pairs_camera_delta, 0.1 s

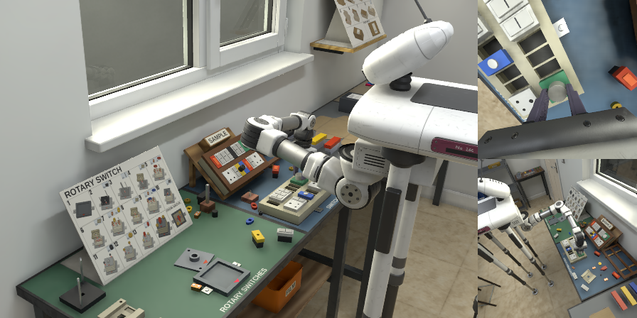R 239 60 2024, -4 91 42, -67 -33 67, 33. Base. Camera 971, 3 -91 -42

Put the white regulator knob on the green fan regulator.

position x=+0 y=+9 z=+4 grip=-33 | base forward=+0 left=+0 turn_left=+0.0
